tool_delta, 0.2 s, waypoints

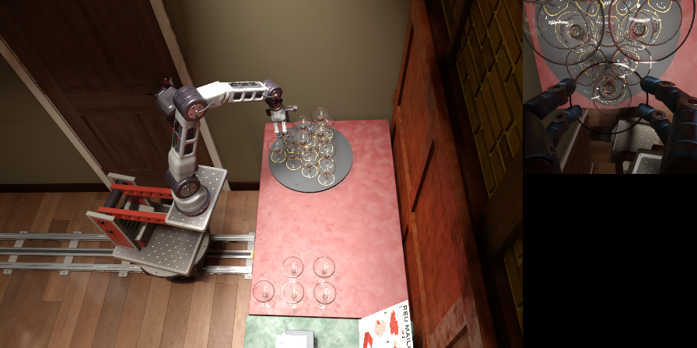R -110 1609 1346, 14 99 -1, -7 0 -100, 74, tips 18 -47 147, 18 43 147, -18 42 146, -18 -44 146. Base. Camera 1852, -11 82 56, 99 13 0

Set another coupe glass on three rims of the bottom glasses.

R500500510500500500485t500508500i500484498m500483498r500518498 B500500500
